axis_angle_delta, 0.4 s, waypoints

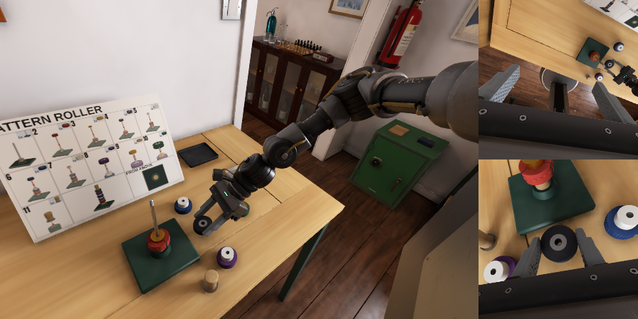R 488 -185 40, 25 70 -67, 94 -34 0, 51. L 571 158 513, 0 0 -100, 0 -100 0, 110. Camera 205 89 582, 45 -64 -62, -76 -64 11

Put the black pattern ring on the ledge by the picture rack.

right position: 0.0 0.0 -0.6; rotation: -0.77 -0.50 -0.39 0.3; gripper: 4.1
left position: 0.0 0.1 -0.1
